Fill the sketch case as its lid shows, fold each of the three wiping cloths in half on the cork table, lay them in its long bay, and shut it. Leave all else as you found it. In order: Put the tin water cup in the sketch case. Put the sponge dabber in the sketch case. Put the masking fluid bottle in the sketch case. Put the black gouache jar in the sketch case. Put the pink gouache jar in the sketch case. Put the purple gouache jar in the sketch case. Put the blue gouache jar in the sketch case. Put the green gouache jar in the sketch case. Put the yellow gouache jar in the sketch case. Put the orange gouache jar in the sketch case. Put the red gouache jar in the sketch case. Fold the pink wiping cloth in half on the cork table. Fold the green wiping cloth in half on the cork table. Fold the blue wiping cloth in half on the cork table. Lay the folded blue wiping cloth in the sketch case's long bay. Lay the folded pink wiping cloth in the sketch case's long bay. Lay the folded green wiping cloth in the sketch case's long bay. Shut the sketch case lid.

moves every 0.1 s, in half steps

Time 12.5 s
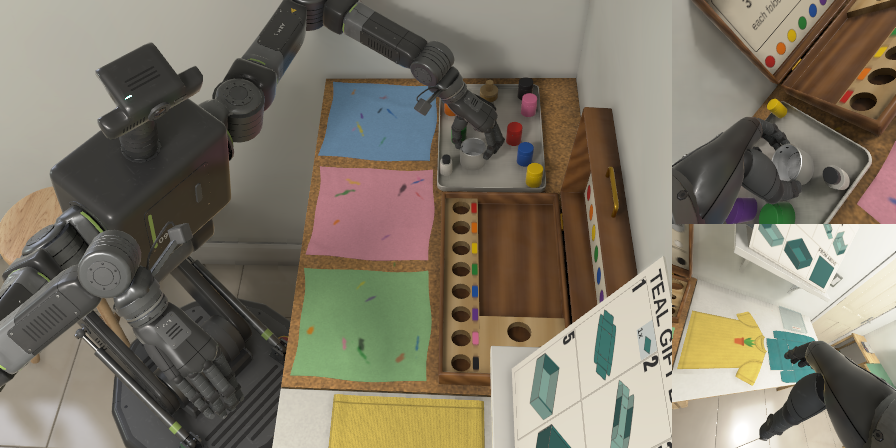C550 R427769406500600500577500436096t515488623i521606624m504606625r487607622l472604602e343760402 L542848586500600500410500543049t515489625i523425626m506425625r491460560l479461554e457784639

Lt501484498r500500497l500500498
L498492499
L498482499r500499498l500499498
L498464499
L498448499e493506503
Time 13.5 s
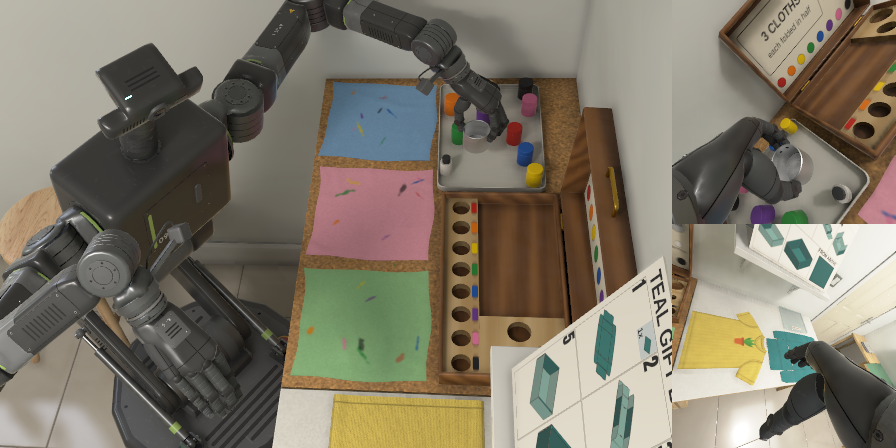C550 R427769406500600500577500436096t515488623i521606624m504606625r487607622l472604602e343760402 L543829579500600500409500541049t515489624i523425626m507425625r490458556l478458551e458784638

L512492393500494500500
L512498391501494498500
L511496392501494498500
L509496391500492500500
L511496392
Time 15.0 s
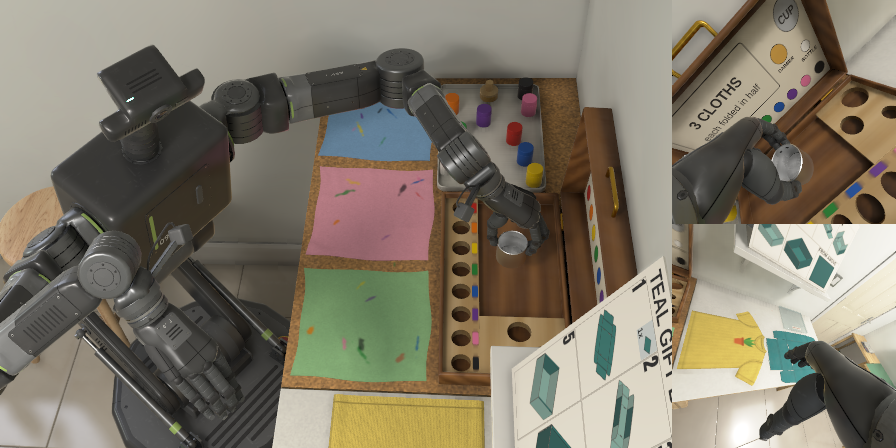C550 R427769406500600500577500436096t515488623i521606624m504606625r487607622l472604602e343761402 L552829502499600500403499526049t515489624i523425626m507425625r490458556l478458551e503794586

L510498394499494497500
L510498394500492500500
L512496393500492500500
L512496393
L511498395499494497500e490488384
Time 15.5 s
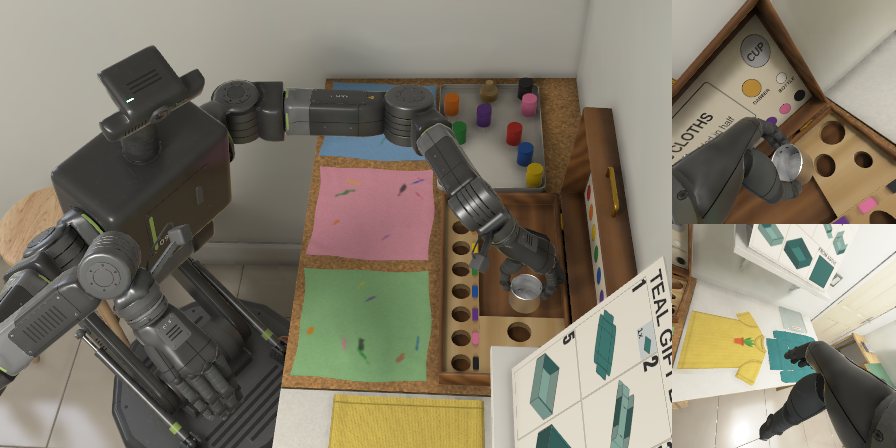C550 R427769406500600500577500436096t515488623i521606624m504606625r487607622l472604602e343761402 L555829477499600501402499521049t515489624i523425626m507425625r490458556l478458551e506794559

L513502396499492497500e481486380
L521508406499492497500
L532522423498492499500
L532534447498494499500
L524542470498496499500
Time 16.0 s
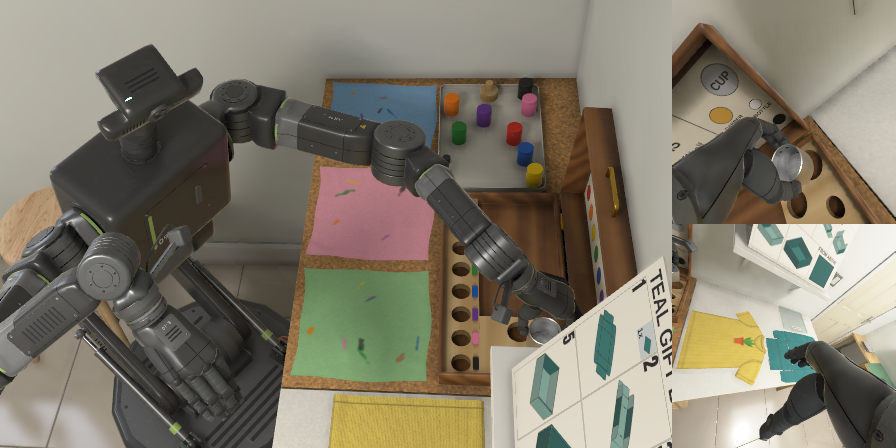C550 R427769405500600500577500436096t515488623i521606624m504606625r487607622l472604602e342760402 L561834457499600500401499515049t515489624i523425626m507425625r490458556l478458551e499793533

L513540487
L506530499
L502518501
hold
hold
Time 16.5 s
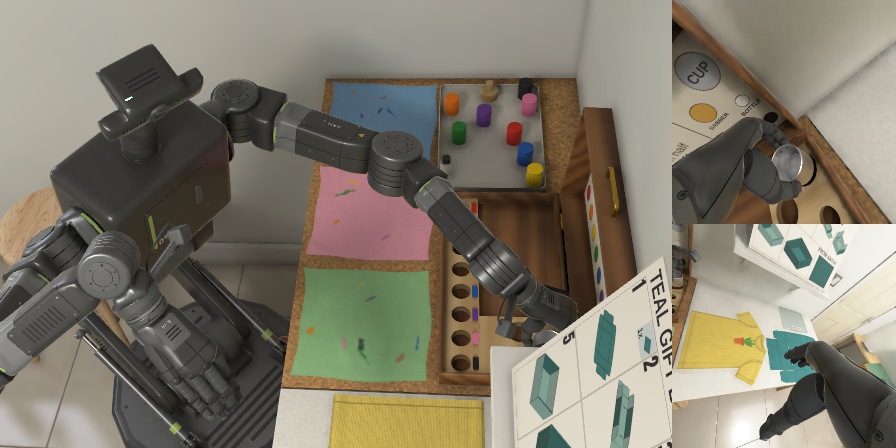C550 R427769406500600500577500436096t515488623i521606624m504606625r487607622l472604602e342760402 L562840456500600500401500515049t515489624i523425626m507425625r490458556l478458551e498796529

hold
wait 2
L498498506
hold
L498498506
hold
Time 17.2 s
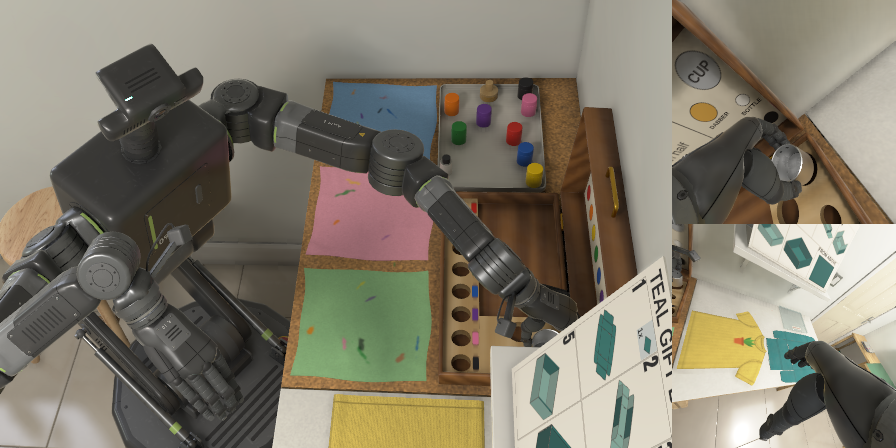C550 R427769406500600500577500436096t515488623i521606624m504606625r487607622l472604602e342760402 L562840457500600500401500515049t515489624i523425626m507425625r490458556l478458551e498796530

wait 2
L499498502
L499502502500498500500
L499506502
L499508502
L499508502
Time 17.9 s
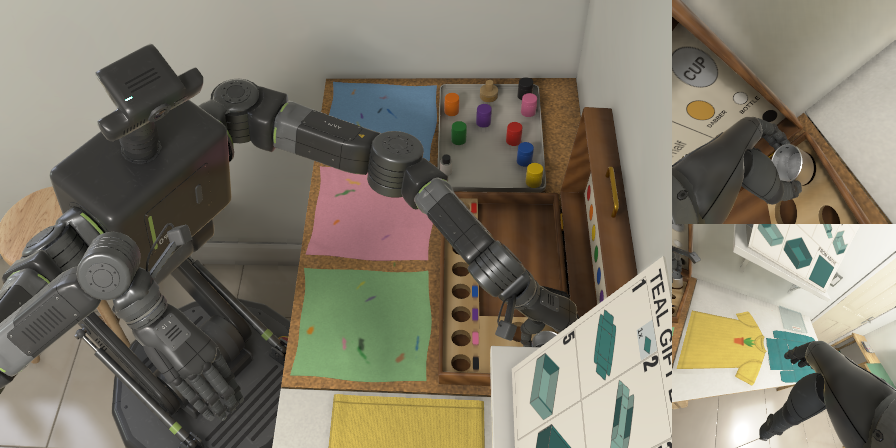C550 R427769406500600500577500436096t515488623i521606624m504606625r487607622l472604602e342760402 L562842457500600500401500514049t515489624i523425626m507425625r490458556l478458551e498796530

L499508502
L498508503
L498508503
L498508503
L499508502
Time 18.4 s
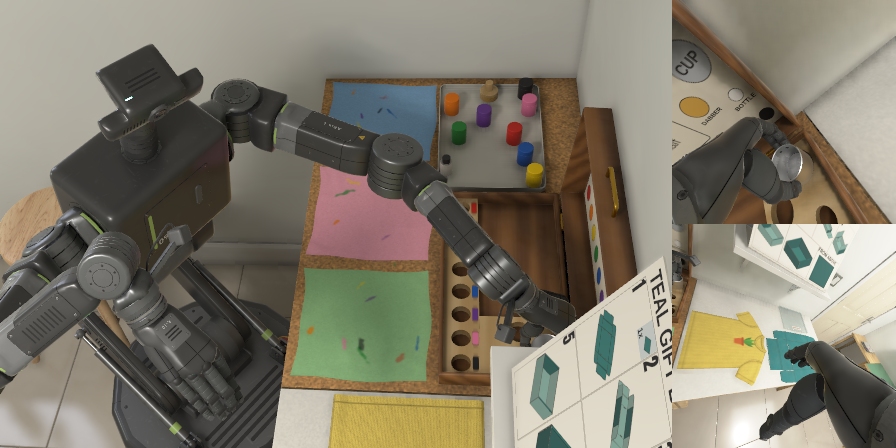C550 R427769406500600500577500436096t515488623i521606624m504606625r487607622l472604602e342760402 L562844457500600500401500514049t515489624i523425626m507425625r490458556l478458551e498798530

L499508502
L499508502
L498512503
L499496502
Lt503485498i500509498m499508498r500499500
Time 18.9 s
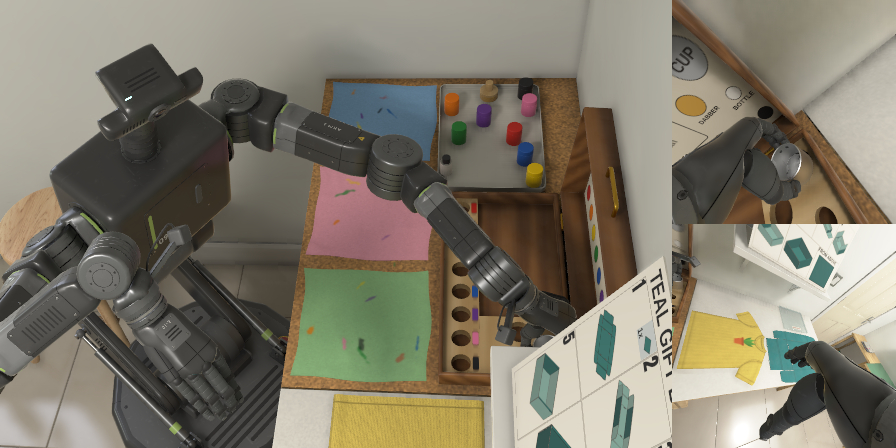C550 R427769406500600500577500436096t515488623i521606624m504606625r487607622l472604602e343760402 L562845457500600500401500514049t514488624i524424626m507425625r490458556l478458551e497798529

hold
hold
hold
hold
L498498503
L498500503t500484499m500506499
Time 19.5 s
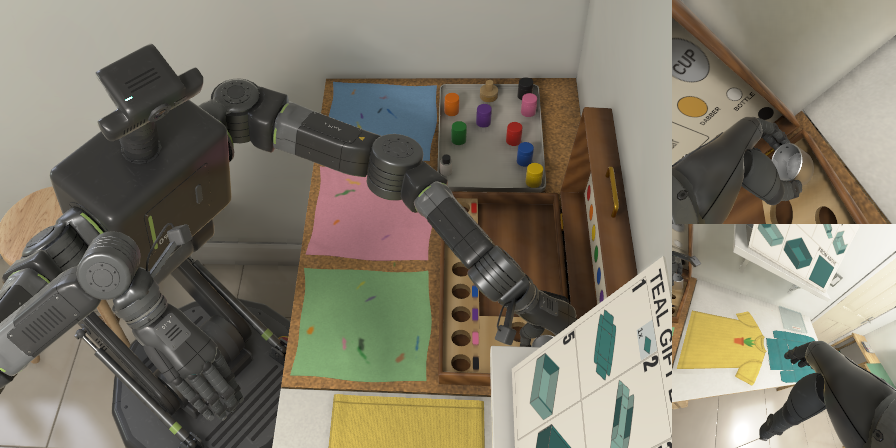C550 R427769406500600500577500436096t515488623i521606624m504606625r487607622l472604602e342760402 L562845457500600500401500514049t516489624i524425625m506426625r490457556l478458551e497798529

L497502505
L498504503
L498504503
L498504503500502500500
L496506502
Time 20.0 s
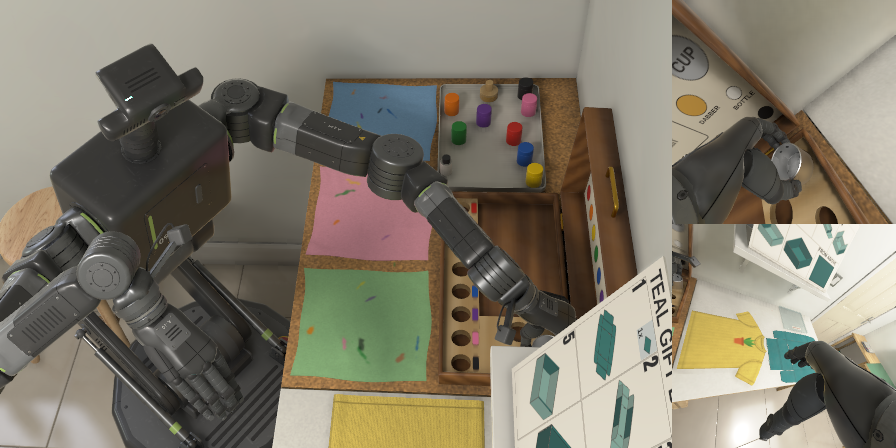C550 R427769406500600500577500436096t515488623i521606624m504606625r487607622l472604602e342760402 L562845457500600500401500514049t515488624i524424625m506425626r490457556l478458551e498798530

L499498502500500500500
hold
hold
hold
hold
L498498503
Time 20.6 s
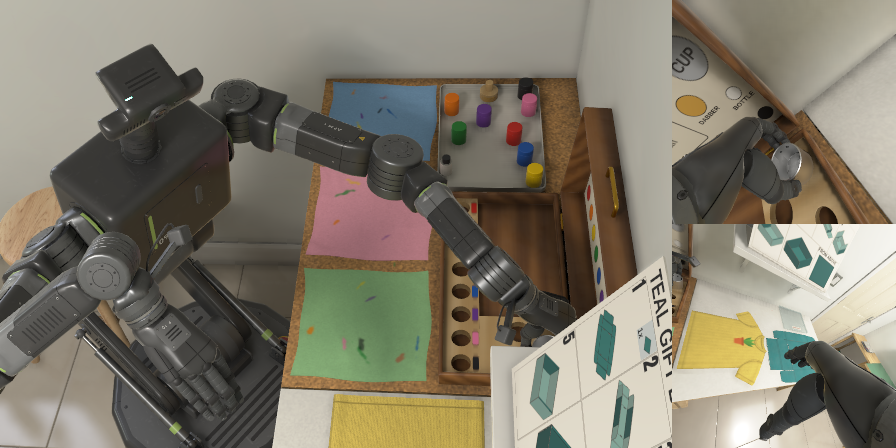C550 R427769406500600500577500436096t515488623i521606624m504606625r487607622l472604602e342760402 L562845457500600500401500514049t515488624i524424625m506425626r490457556l478458551e498798530

hold
hold
L501498503
L501500503
L501502503
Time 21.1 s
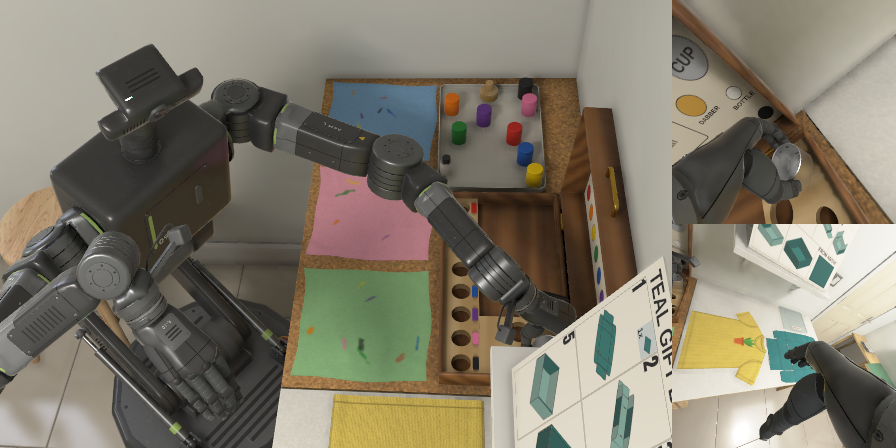C550 R427769406500600500577500436096t515488623i521606624m504606625r487607622l472604602e342760402 L562845457500600500401500514049t515488624i524424625m506425626r490457556l478458551e498798530

L499504502
L499506502
L499508502
hold
L499508502
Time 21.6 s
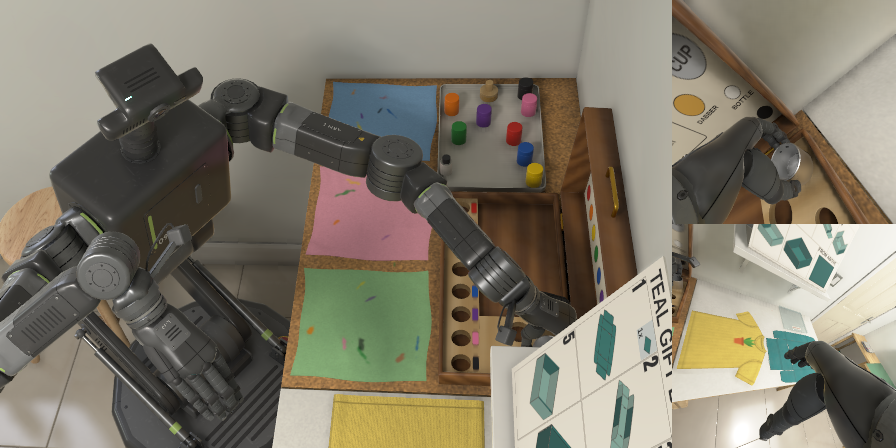C550 R427769406500600500577500436096t515488623i521606624m504606625r487607622l472604602e343760402 L562846457500600500401500514049t514488624i525424625m506425626r490457556l478458551e497799529

L499498502
hold
hold
hold
hold
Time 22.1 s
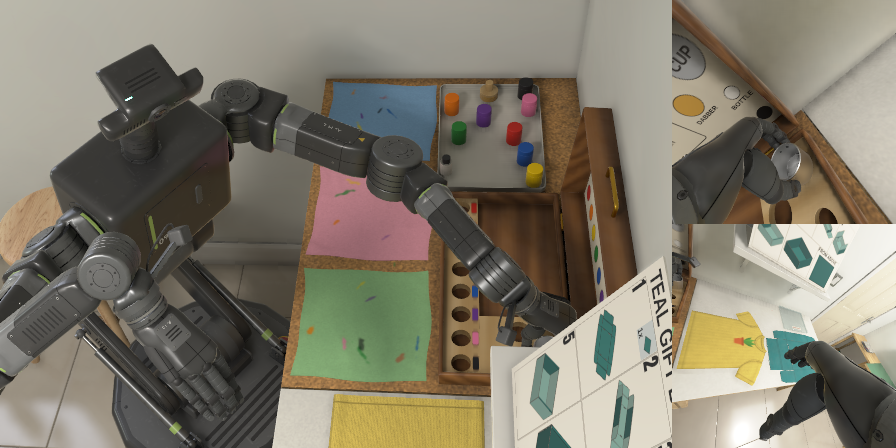C550 R427769406500600500577500436096t515488623i521606624m504606625r487607622l472604602e343760402 L562846457500600500401500514049t514488624i525424625m506425626r490457556l478458551e497799529

hold
L498494503498502499500
L498488503
L498484503498500496500
L498484503499500494500
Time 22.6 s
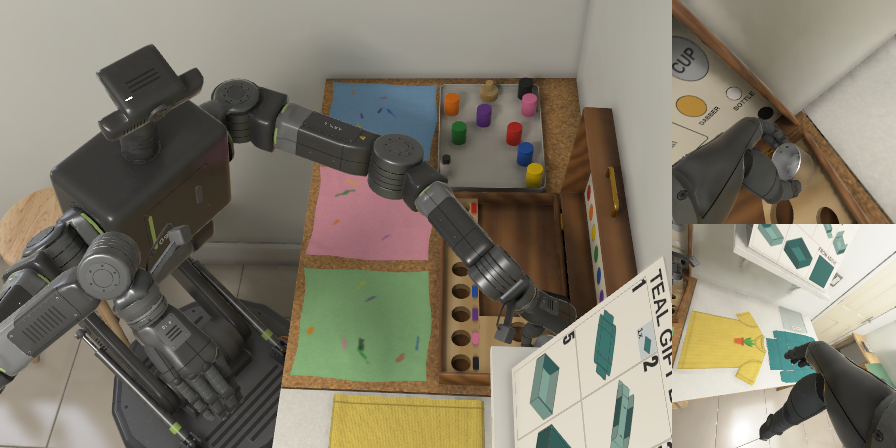C550 R427769406500600500577500436096t515488623i521606624m504606625r487607622l472604602e342760402 L562845457501600499401501515049t515489625i525424625m506425626r490457556l478458551e498799531

L496488502500500493500
L498492503500500493500
L499494502499500494500t503485499i498510499m500507498
L498496503499500494500
hold
